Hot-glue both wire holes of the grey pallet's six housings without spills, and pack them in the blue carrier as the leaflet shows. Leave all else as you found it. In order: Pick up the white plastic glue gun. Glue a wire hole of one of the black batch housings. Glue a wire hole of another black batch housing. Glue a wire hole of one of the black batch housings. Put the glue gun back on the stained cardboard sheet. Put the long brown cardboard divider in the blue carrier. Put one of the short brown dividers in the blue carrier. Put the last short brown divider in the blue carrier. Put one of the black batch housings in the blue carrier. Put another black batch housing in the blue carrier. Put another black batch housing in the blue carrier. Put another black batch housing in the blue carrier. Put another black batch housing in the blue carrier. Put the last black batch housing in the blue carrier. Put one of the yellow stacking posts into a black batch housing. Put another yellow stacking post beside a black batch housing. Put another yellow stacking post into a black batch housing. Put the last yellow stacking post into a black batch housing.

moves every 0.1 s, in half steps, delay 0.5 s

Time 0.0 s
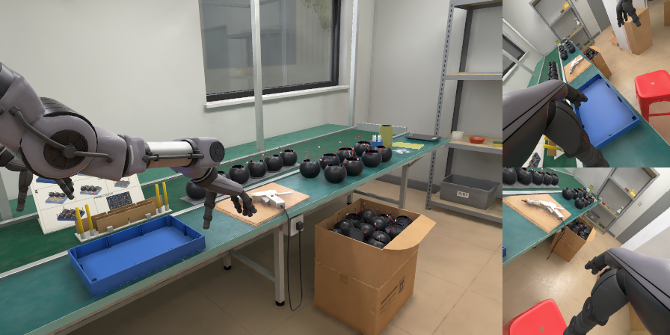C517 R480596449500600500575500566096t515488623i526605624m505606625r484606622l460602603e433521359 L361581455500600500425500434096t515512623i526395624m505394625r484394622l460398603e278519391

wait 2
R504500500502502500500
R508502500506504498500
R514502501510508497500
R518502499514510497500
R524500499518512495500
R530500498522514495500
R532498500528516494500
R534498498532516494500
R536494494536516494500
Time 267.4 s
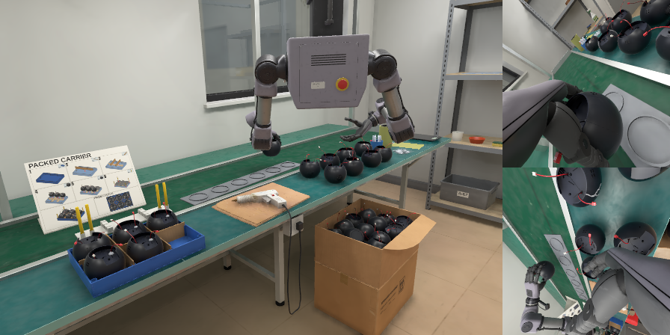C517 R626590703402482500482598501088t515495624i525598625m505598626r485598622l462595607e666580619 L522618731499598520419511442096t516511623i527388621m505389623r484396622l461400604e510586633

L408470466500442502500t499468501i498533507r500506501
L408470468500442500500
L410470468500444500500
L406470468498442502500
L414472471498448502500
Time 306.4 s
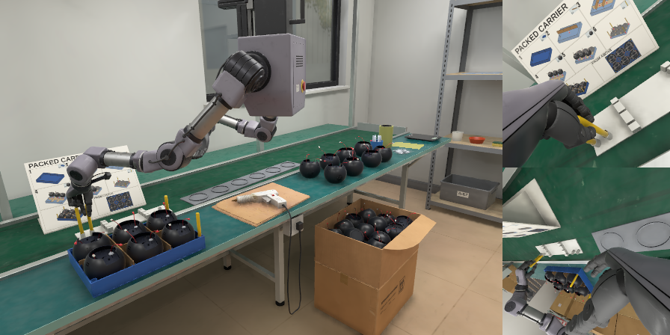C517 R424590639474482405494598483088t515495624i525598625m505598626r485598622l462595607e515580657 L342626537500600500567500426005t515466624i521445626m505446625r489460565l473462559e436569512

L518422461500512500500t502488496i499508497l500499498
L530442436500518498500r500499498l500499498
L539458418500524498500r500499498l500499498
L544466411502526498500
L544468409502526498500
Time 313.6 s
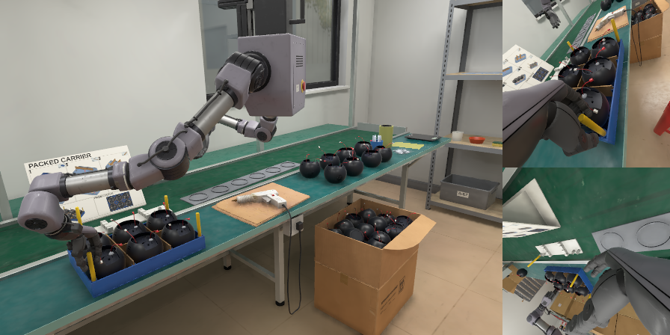C517 R424590639474482405494598483088t515495624i525598625m505598626r485598622l462595607e515580657 L384626450504600496485497401028t515477624i522432626m505434625r489459563l473462557e446557458

L500456500
L498416502m500499501
L491412511500496500500m500502500
L482430531502490500500
L466458562502482500500
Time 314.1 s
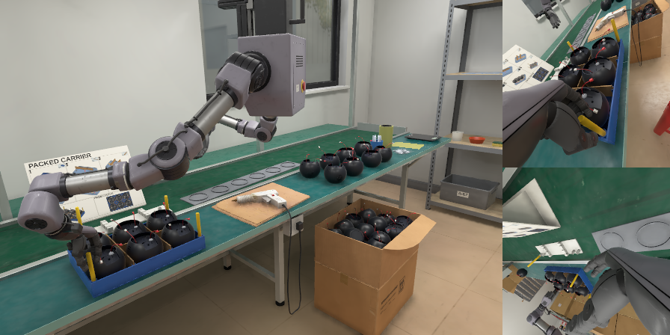C517 R424590639474482405494598483088t515495624i525598625m505598626r485598622l462595607e515580657 L384626450504600496485497401027t515475624i522432625m505433625r489460566l473462559e446557458

L453486581502474500500
L444500593502470502500
L444500593500470502500
L444500591500472502500
L444500593502472504500
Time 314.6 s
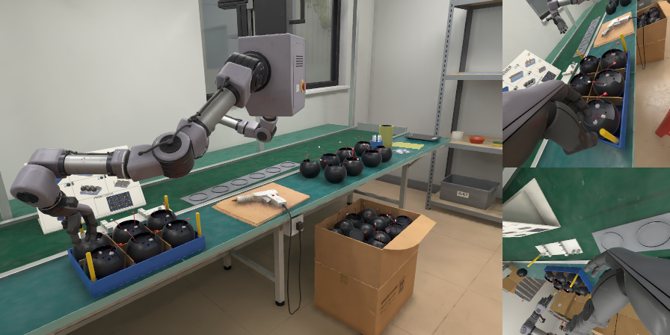C517 R424590639475482405494598483088t515495624i525598625m505598626r485598622l462595607e515580657 L382609454504600496488497401028t515475624i522432625m505431626r489460566l473462559e451552449

L444500593502470504500
L444500593500470504500
L446500591500472504500
L446500591500472502500
L446500589500472502500
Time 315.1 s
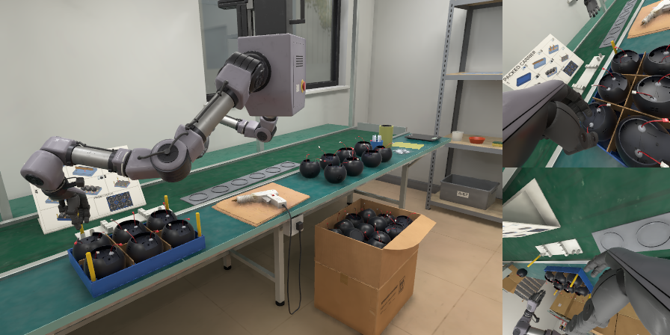C517 R424590639474482405494598483088t515495624i525598625m505598626r485598622l462595607e515580657 L368607477504600497514497401028t515475624i522432625m505432625r489460566l473462559e446559461

L444500593500472504500
L444502593500472504500
L446504589500472502500
L455516577500476502500
L464528560500482504500
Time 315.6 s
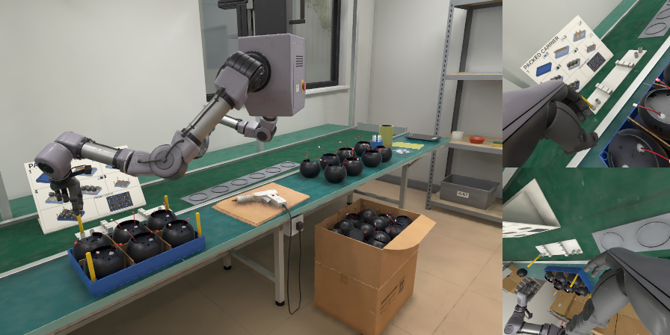C517 R424590639474482405494598483088t515495624i525598625m505598626r485598622l462595607e515580657 L353607503503600499541498409028t515475624i522432625m505432625r489460566l473462559e438566481

L482524533498490504500
L495510510498496502500
hold
hold
hold
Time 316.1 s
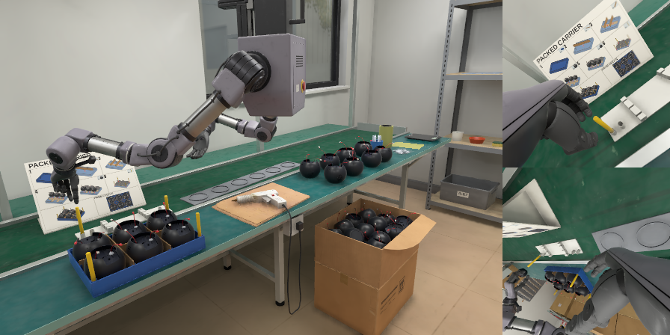C517 R424590639474482405494598483088t515495624i525598625m505598626r485598622l462595607e515580657 L338609527501600501563500422028t515475624i522432625m505432625r489460566l473462559e431564505

hold
L500534498
L498564498
L500562500
L500546500t500499500i500502500m500502500
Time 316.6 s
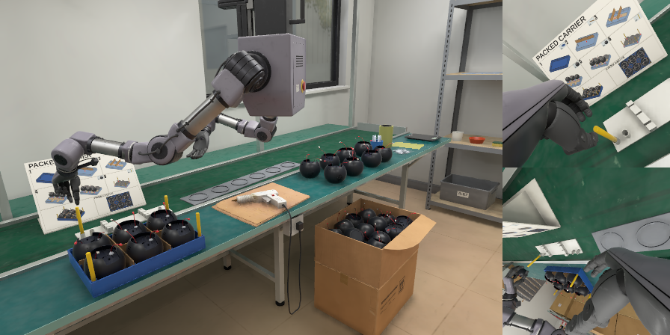C517 R424590639474482405494598483088t515495624i525598625m505598626r485598622l462595607e515580657 L335611531500600500567500425028t515475624i522432625m505432625r489460566l473462559e430563509

L500532500t500496500i499506500m500505500
L500520500m500505500
L500510500t500496500i499506500m500505500
Lt500497501i499506500m500505500
Lt500497501i499506500m500505500
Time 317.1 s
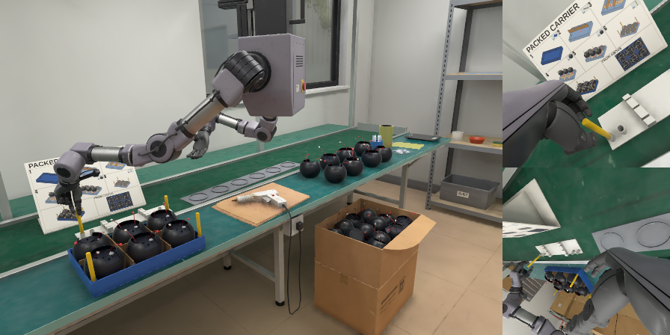C517 R424590639474482405494598483088t515495624i525598625m505598626r485598622l462595607e515580657 L335623531500600500566500425028t515475624i522432625m505432625r489460566l473462559e429561511

Lt500496500i499506500m500506500
Lt500494500i499506500m500506500
Lm500506500
Lt500497499m500501499
Lt501493498i500506498m500501499
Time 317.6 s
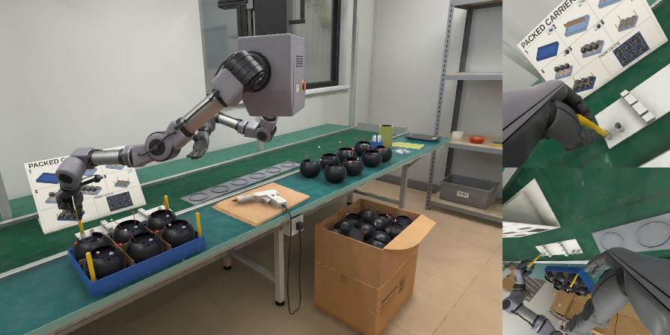C517 R424590639474482405494598483088t515495624i525598625m505598626r485598622l462595607e515580657 L335627531500600500566500425014t515469625i521442626m505440626r489460566l473462559e428560511

Lt501489496i499508497m500503498r500500497l500500498
Lt502486496m500505498
L500476498t502487496i499508497r500500497l500500497
L500432496r500500497
L505414480500496500500t502492497i499506497m500502498l500500498
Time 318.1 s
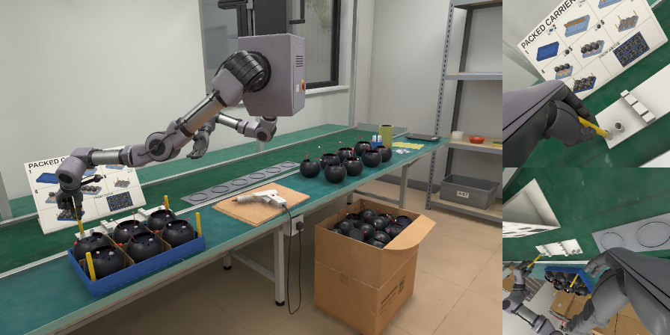C517 R424590639474482405494598483088t515495624i525598625m505598626r485598622l462595607e515580657 L335626531500600500566500425006t515467625i521445627m505446625r489460566l473462559e428560511

L513426453500494498500t502490497i499507497m500503498r500500497l500500498
L523440427502492498500t502489497r500499497l500500498
L526450411502490500500t502488496i499508497l500499498
L530456404500488498500r500499498l500499498
L528458406500488498500m500504498r500499498l500499498
